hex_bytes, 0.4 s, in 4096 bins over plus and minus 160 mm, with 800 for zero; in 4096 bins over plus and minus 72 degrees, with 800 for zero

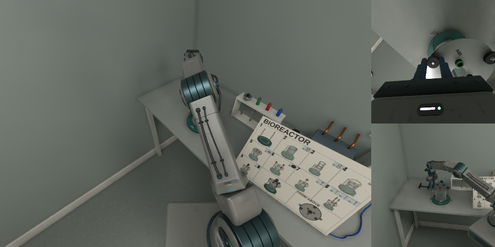R 32 552 714, 0 100 0, 99 0 11, 29. Base. Camera 734, 0 74 67, 100 0 0

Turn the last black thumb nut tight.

7FF8008008008067FBA158008007FF
